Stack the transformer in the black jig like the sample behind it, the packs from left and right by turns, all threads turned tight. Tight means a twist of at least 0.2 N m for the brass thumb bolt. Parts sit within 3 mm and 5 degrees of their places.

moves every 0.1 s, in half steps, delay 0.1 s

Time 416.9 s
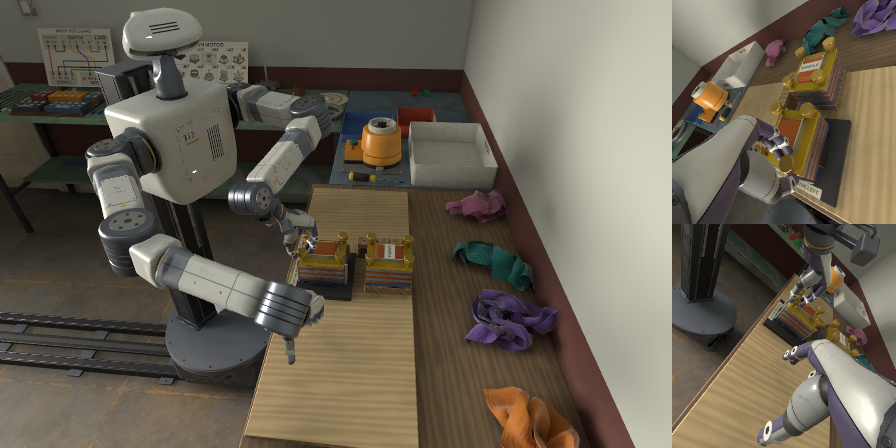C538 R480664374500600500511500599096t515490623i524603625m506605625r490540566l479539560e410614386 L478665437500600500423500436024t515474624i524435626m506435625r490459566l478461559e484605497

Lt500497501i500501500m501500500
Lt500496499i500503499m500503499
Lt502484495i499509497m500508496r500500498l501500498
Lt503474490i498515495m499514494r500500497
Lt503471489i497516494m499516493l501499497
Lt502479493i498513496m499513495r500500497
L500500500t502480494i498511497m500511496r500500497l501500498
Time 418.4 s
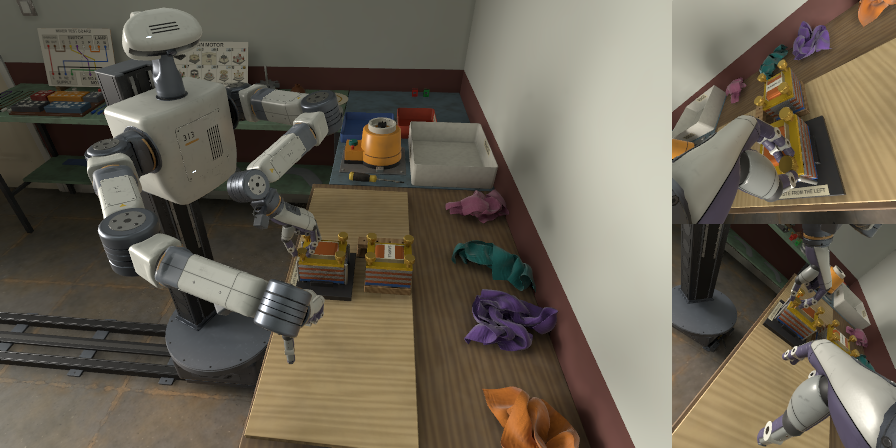C538 R480664374500600500511500599096t515490623i524603625m506605625r490540566l479539560e410614386 L478666437500600500401500489017t516470624i524439625m505438625r490459557l478459552e491605504

R500500500 L500500500500608500500t502472489i497514495m500514494r499499499
L500500500499608502500t502471488i497515494r500499499e548496588
L500502500499608502500
L502502501500610500500e537506587
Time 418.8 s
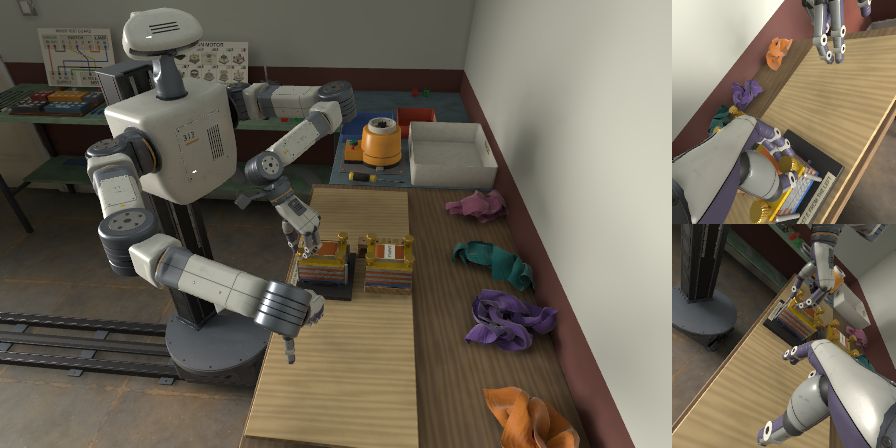C538 R480664374500600500511500599096t515490623i524603625m506605625r490540566l479539560e410614386 L478666437500600501427499568017t516470624i524439625m505438625r490458556l478458551e503604525

L502502501500608500500r500499500
L502500501499596502500
L503500499499588502500
L503502499499584502500
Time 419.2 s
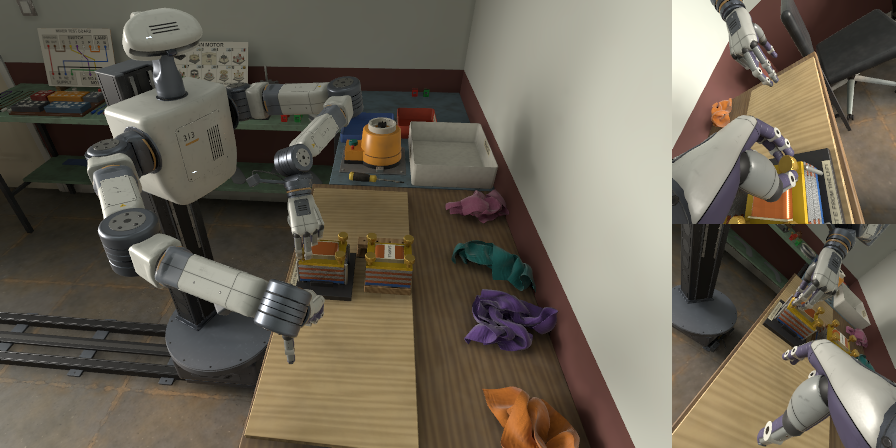C538 R480664374500600500511500599096t515490623i524603625m506605625r490540566l479539560e410614386 L478666437500600501482499598017t516470624i524439625m505438625r490457556l478458551e507606535

L503500499499580502500
L503500497501580503500
L503500497502584501500
L503502499500590500500
